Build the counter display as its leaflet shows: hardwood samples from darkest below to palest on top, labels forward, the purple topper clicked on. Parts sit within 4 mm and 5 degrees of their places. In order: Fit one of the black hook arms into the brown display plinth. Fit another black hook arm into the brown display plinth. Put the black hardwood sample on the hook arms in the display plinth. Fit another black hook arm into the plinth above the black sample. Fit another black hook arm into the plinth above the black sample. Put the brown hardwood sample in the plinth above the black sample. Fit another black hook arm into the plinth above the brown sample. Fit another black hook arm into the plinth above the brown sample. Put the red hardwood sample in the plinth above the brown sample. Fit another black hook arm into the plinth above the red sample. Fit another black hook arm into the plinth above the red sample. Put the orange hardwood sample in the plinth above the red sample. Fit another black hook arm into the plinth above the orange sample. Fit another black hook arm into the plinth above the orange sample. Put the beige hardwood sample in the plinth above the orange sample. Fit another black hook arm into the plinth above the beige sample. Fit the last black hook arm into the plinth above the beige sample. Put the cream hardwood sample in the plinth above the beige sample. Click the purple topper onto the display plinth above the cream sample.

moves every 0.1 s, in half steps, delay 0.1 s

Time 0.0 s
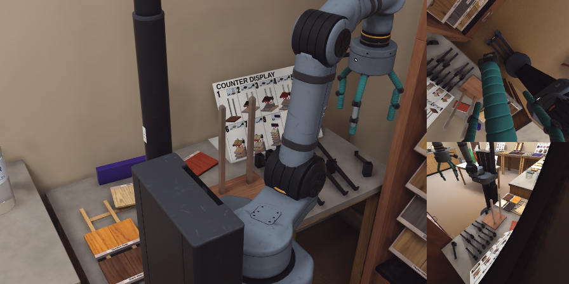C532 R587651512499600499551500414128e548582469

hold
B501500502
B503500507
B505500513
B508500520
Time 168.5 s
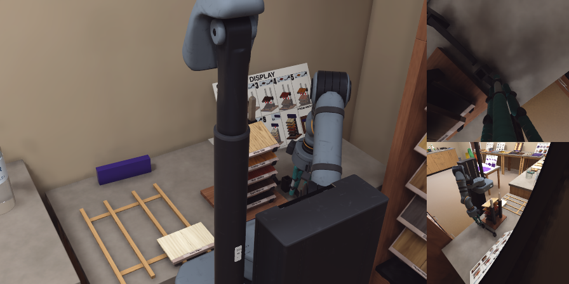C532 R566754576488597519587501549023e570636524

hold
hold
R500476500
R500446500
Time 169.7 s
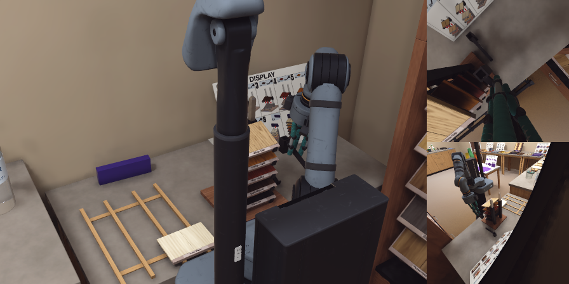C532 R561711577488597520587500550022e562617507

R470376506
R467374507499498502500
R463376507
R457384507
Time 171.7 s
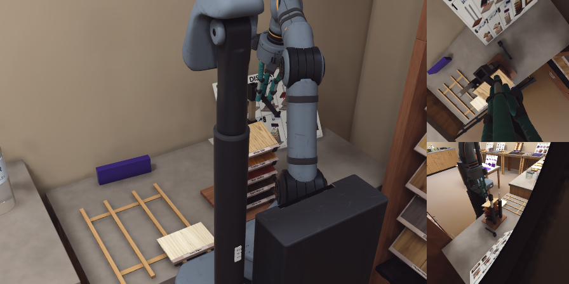C532 R535670581487597520585501552022e548615510

R500554500
R498554499
R498548499
R500536500
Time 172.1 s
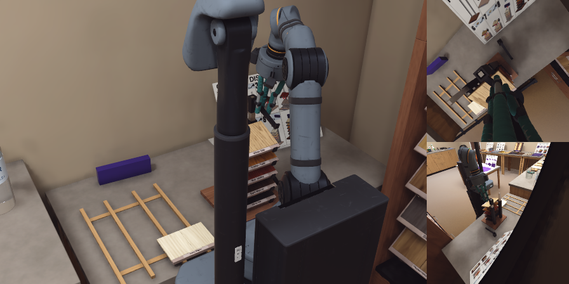C532 R535681581487597520585501552022e549614507

R500526500
R500518500
R500510500
hold
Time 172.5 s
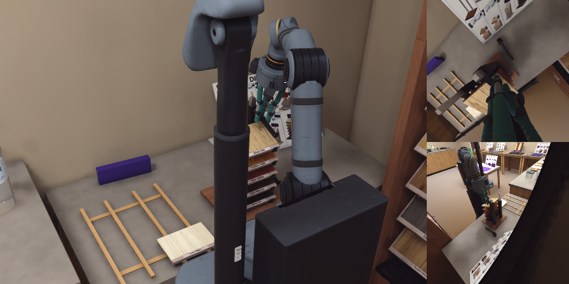C532 R535687581487597520585501552022e550614507

hold
R500502500498500499522
R500500500
R500498500
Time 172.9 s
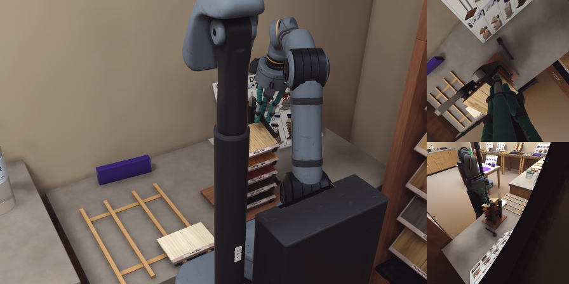C532 R535687581487597519585501552024e550614507

R501494498
R502484494
R505472493
R505470493
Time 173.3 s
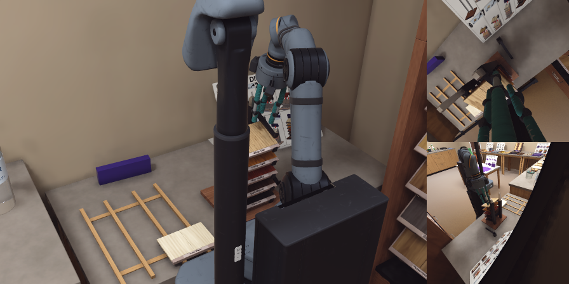C532 R536685580487597519585501552044e550614507

R502474494
R501486498
R501496498
hold
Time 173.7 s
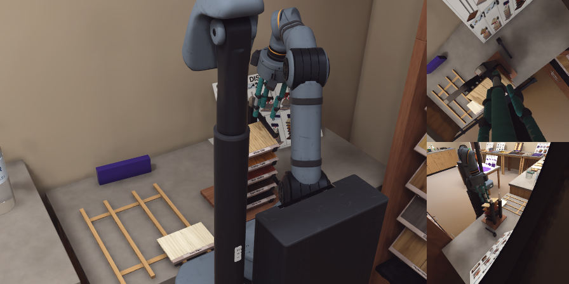C532 R536680579487597519585501552044e550614506

hold
R505486508497516501506
R509474514496534500500
R514474518494546498500
R521478519493552497500
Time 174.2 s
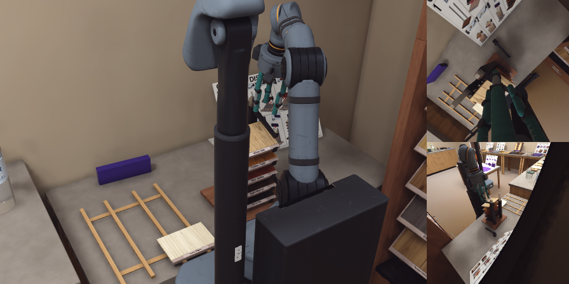C532 R538677581490598519593502537050e549614508

R530488518490554498500
R535500516491554501500
R539512515491556501500
R542520512492554499500
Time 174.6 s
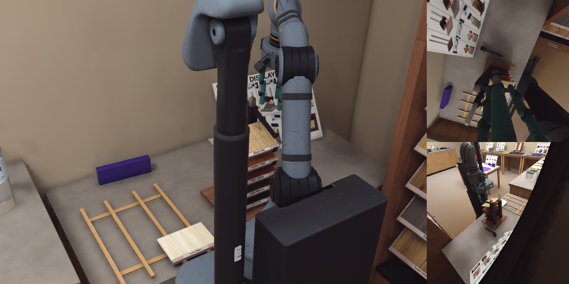C532 R544675585498599515600503496050e546616516

R538530513491554501500
R533536515492556503500
R526540516494554504500e513522528
R518544515494554504500e513522527
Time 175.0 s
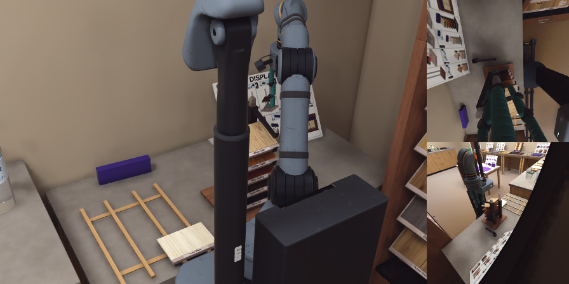C532 R552682588501600508589503455050e547620524

R511544515496554505500
R507546516496554505500
R501548515495554507500
R498550516495554507500
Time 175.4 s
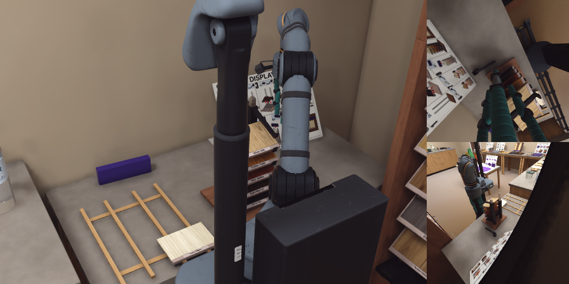C532 R554692591500600503563502423050e549625530

R495552518497554507500
R494552517497554507500
R492552516497554507500
R491554518497556507500
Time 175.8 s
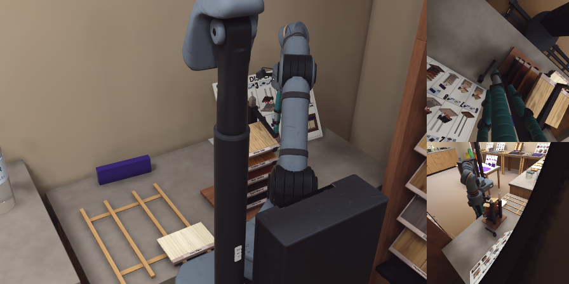C532 R553702594496600500532501405050e550630535

R488554519499554508500
R488552519502554507500
R488552519503556508500e511510500
R488552519505556508500
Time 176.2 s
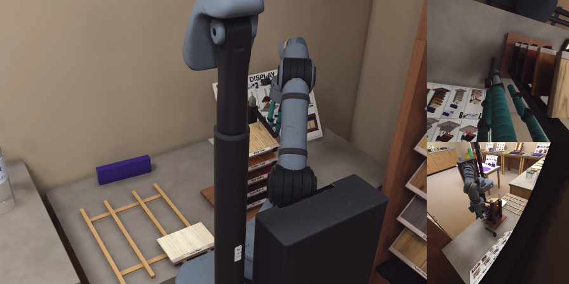C532 R550716599490600501485500401050e550633539

R491554518508554507500
R490552520508554507500
R488552521506556507500
R490552520506556507500
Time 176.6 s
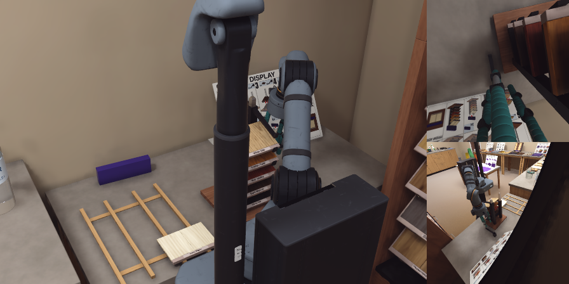C532 R548728603487599510446501416050e552635539

R490554520506554507500
R488552519506552507500
R492542516506544507500
R493532512505534504500
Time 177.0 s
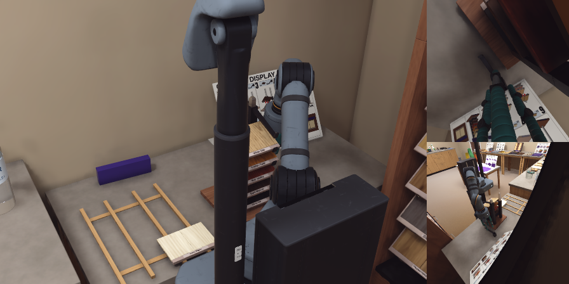C532 R545739607488598518417500444050e550637542

R498516506504520501500
hold
hold
R500500500
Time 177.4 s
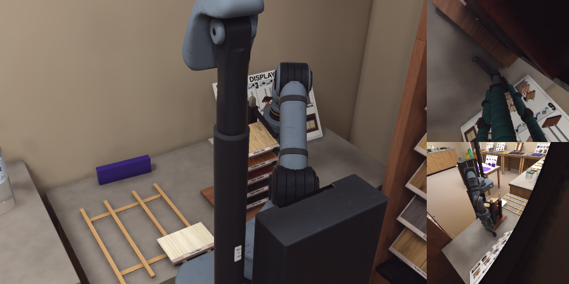C532 R545742608489597522411500455050e549638542

R499504502
R498524506
R495544507500498500500
R495552509
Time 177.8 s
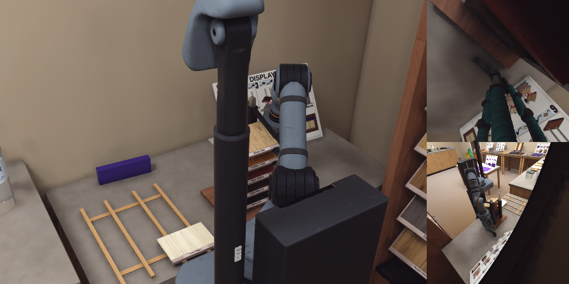C532 R545746608489597521411500455050e549639543

R495546509
R498530506
R499512504500500500464
R499504502
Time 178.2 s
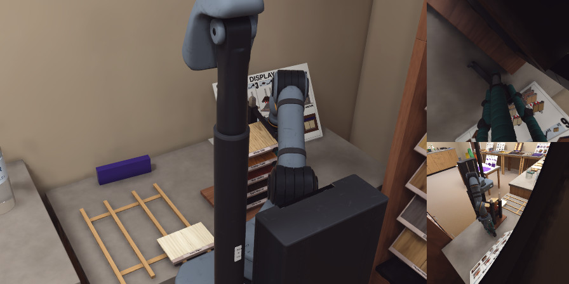C532 R544754610489597521411500454050e549645548

R500504500
hold
hold
hold
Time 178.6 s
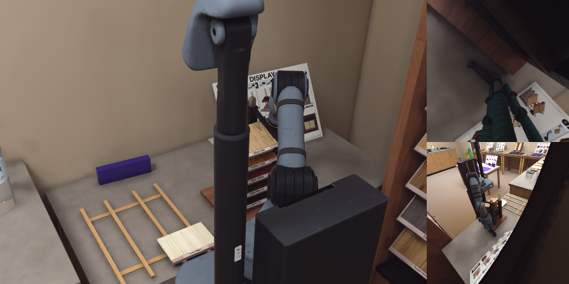C532 R544755610489597521411500454024e549646548

hold
hold
hold
R500474500
R500446500
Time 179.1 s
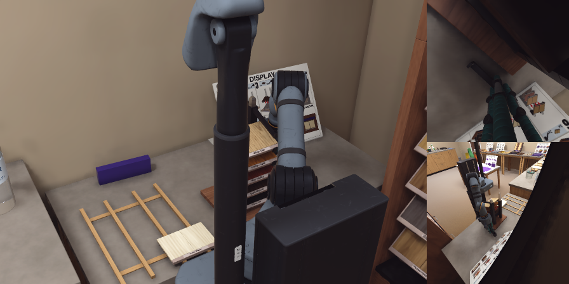C532 R544755610489597521411500454022e549646548

R500420496500500500490e500460472
R500406494e500456466
R501390487e497446458
R499382480498498499500e496446454
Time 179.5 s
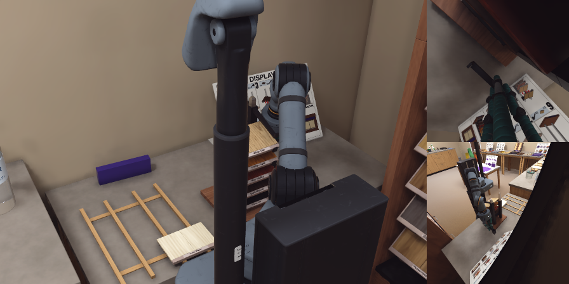C532 R544739609489597522411500454022e549638542

R499376476
R499376474498498499500
R499378476
R497376475497496501500
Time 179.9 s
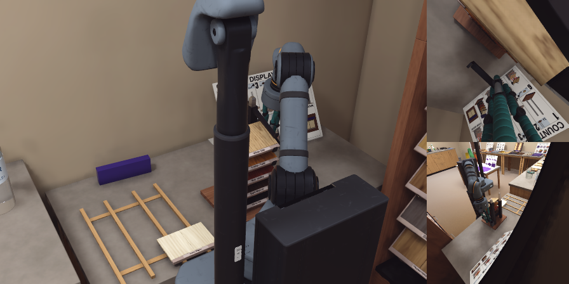C532 R544713605490597522412501453022e548626531

R497376473
R496378473
R485382466500498500500
R472388457
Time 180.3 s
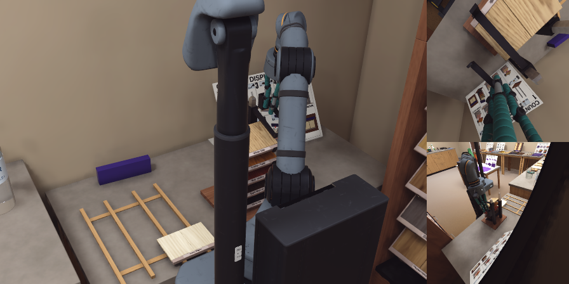C532 R544685599489597521412500452022e546620525

R453404445498498499500
R435426436
R417458427498496499500e467474440
R404482420e469472426
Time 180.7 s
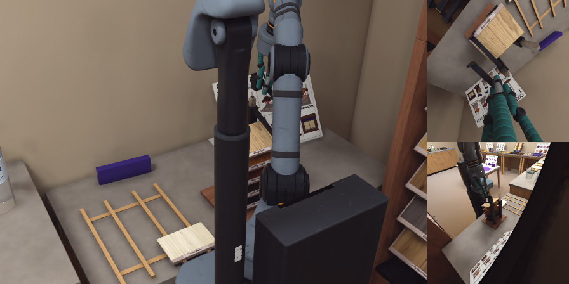C532 R535664588489597522413501451022e540615517

R409496420497498501500
R416500424
R438500439497498501500
R461500457
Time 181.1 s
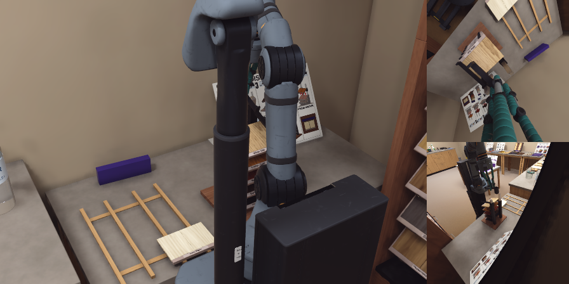C532 R515662571489597522413501450022e535610500

R483500478
R494500493
hold
hold
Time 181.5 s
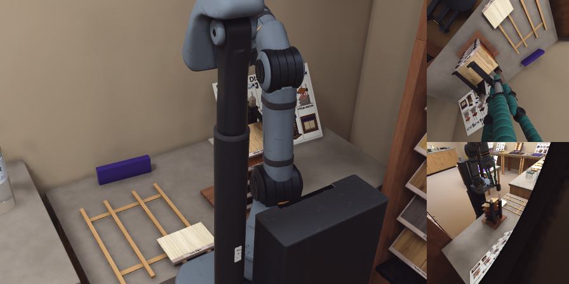C532 R510662565489597521414501450022e533609495

R499514504
R497528507499500502500
R497532507
R499528502
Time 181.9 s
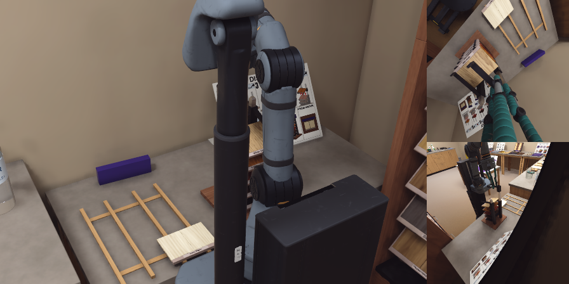C532 R510665565488597520414500449022e533609496

R499528497502500501500
R501530498
R500542500
R500554500
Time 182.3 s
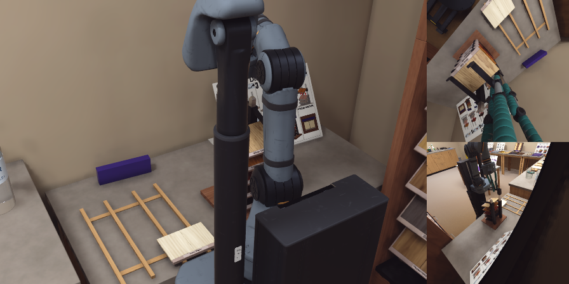C532 R510672565488597520414500449022e534609494

R500556500
R501548498
R501536498
R500526500e507500503
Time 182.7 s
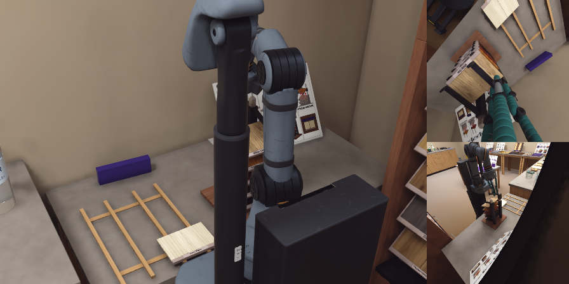C532 R510683565488597520414500449022e534609493

R500516500
R500508500
hold
R500500500
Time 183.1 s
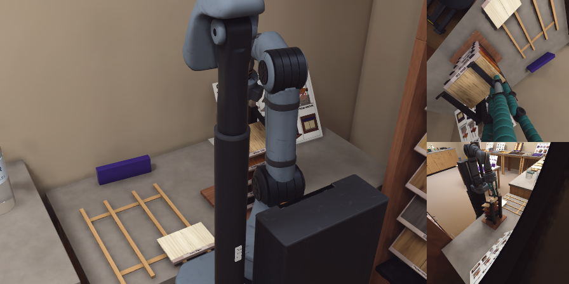C532 R510688565488597520414500449022e535609494

hold
hold
R500498500500500500522
hold
R501496498
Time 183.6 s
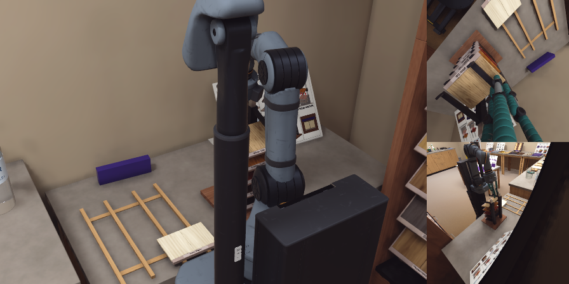C532 R510688565488597520414500449025e535609494

R503494499
R503484497
R505474493
R505470493
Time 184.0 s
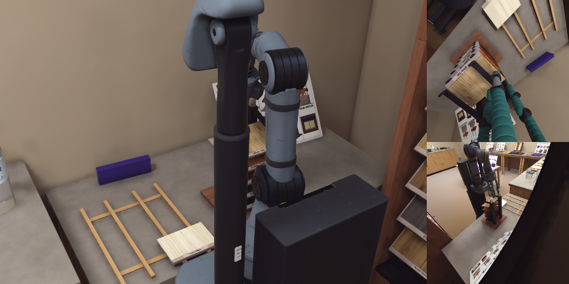C532 R510685565488597520414500449044e535609493

R502474494
R501486498
R500496500
hold
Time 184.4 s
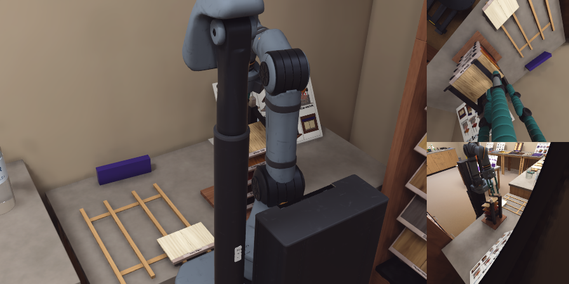C532 R511680564488597521414500449044e535609492

hold
R491492486496488499500
R482484469493474497500
R474482458490462494500
R467486451486454492500
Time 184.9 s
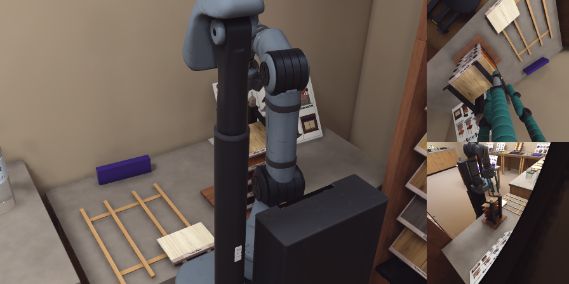C532 R509679561487598517419499441044e535609492

R466498450484450492500
R469512452485448490500
R472526455485448488500
R475538460487450489540
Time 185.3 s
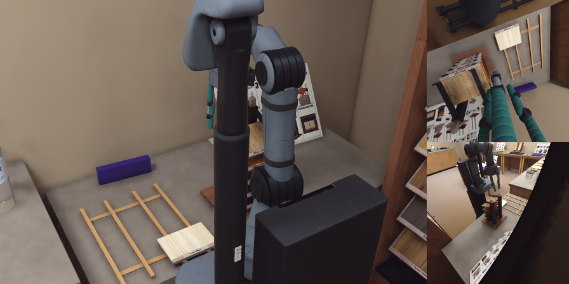C532 R502678550490599502445497416044e533609494

R478554463488450487540
R481564467488450487540
R484570470491450486540
R485574473493450484540
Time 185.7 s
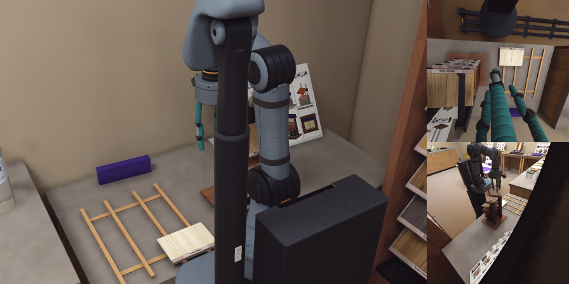C532 R498687543500600493476493403057e528610498

R483576472496450483540
R482574474498450484540
R484574475499450485540
R484574475501450485532
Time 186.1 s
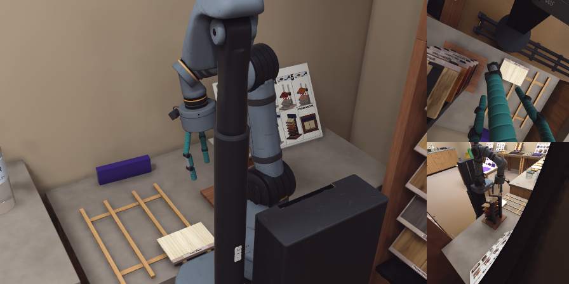C532 R494706536518598491518488402096e518611502

R482574474501450485500e449514510
R482574474502450484500
R484574475504450484500
R482574476504450484500
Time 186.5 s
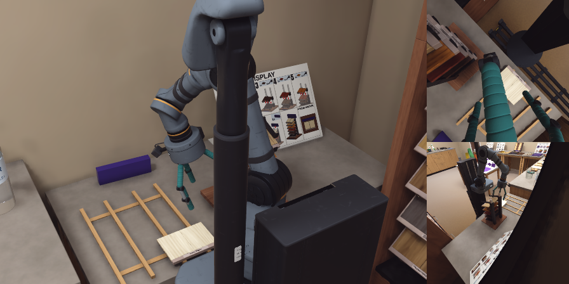C532 R491720531531595500548485413127e505614504

R483572476504452484500
R485566477503454486500
R488552482504464491500
R490536487502474494500
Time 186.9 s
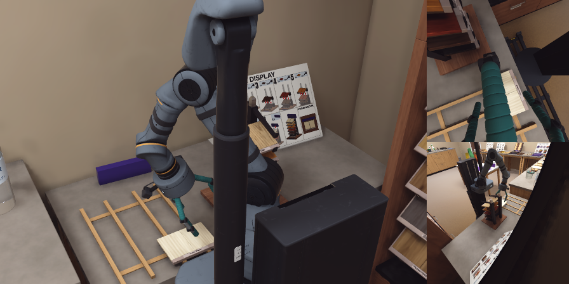C532 R488738525541590518576478439128e487621502

R496518494
hold
R500500500499500502500
hold
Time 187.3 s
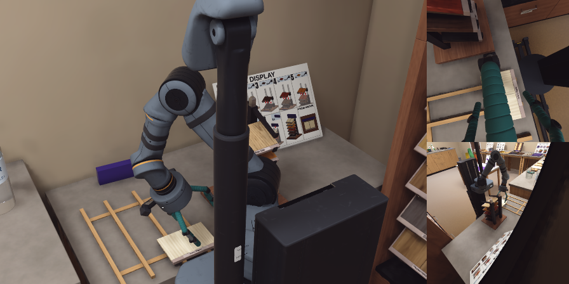C532 R487743524541588524582476448128e481624500

R500502500
R500516500
R500530500
R498534499
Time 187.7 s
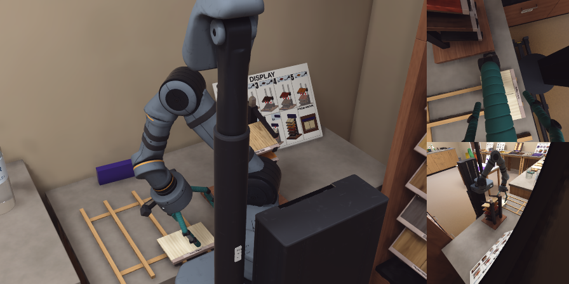C532 R487744523540588524583477449128e480625500

R498532499
R500522500
R500510500
R500504500
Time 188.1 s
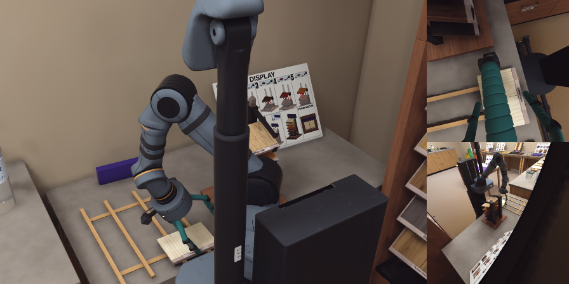C532 R486751523541588524582476448128e476630501

R500504500
hold
R500502500500500500494
R500500500
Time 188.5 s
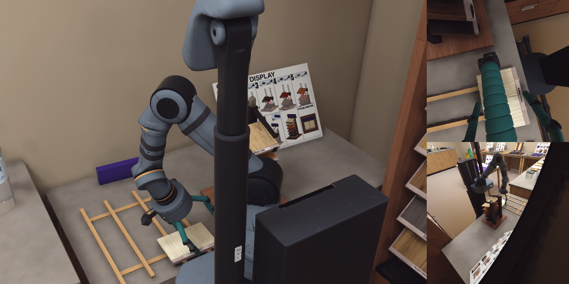C532 R486752523540588524583476449128e475630501

hold
hold
hold
R500498500500500500504
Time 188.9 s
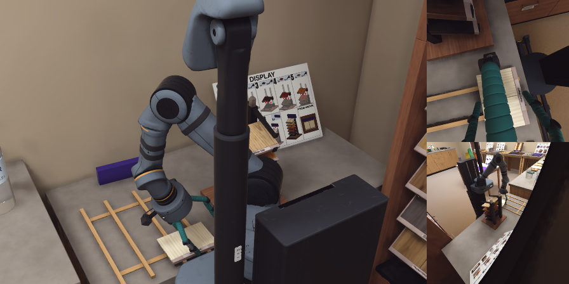C532 R486752523540588524583476449127e475630501

hold
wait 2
R502478501
R503452503
R510426508502500501500
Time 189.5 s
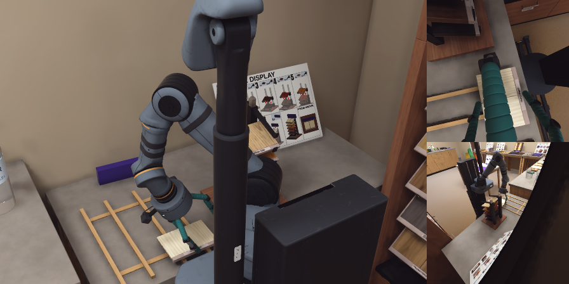C532 R486748524540588524583476449126e477629501

R518408515506500502500
R524396522507500503500
R529390526510502502500
R530390527510502502500
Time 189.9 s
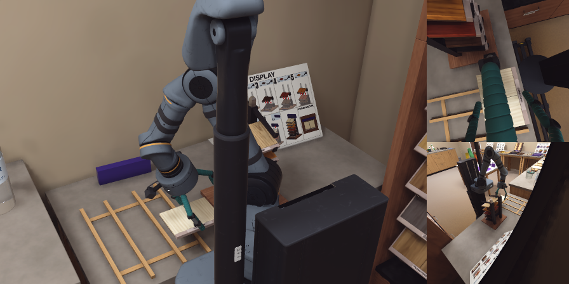C532 R490728527537589527584481449126e494616498

R530390527510500502500
R530388527510502502500
R530390529510502502500
R533392532510502502500
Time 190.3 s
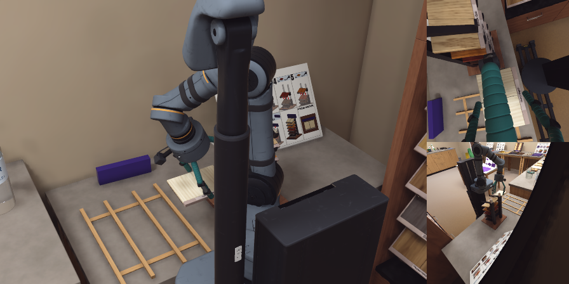C532 R497703533533588533584488447126e518609492

R536392535512502502500e569500484
R542398540512502502500e563500492
R551408545509500504500e555500491
R559430553509500504500e550500487
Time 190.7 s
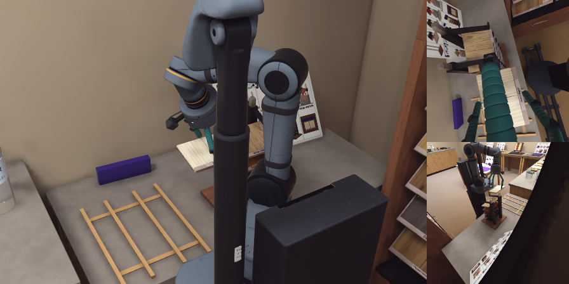C532 R503683540531587538584494446126e534609488

R566456562509502504500
R576480570511500504500
R582494577511500504500
R583504573511500504500
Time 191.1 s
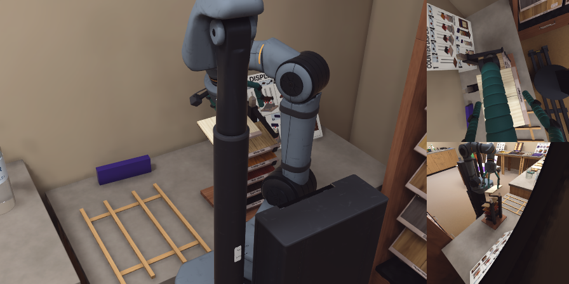C532 R520673555527586544584501446126e544609485

R574510565511500504500
R556510549
R538508534506500502500
R517504517
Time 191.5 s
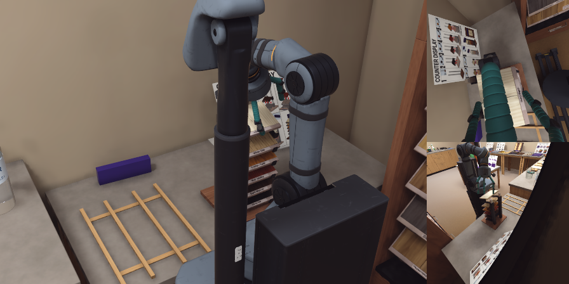C532 R534675567525584548584506446126e548609483

R504500506
hold
hold
R497506503
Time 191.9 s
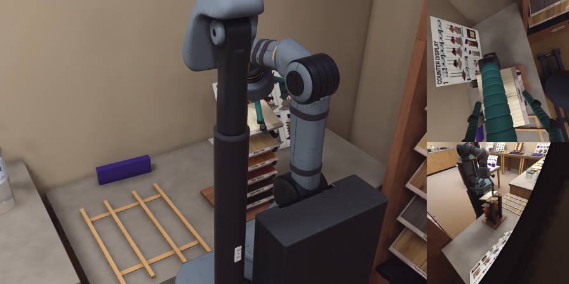C532 R535676569525584549584507446126e548609483

R495514507502498501500
R495520509
R495524507
R497522503
